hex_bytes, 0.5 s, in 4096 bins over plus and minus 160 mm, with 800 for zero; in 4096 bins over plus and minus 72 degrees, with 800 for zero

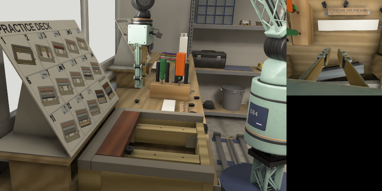R -5 275 1162, 0 100 -1, -29 -1 -96, 32. Base. Camera 388, 1 28 96, 100 -3 0

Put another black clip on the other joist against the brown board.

781628A6F7FB7FE81AD11800800800
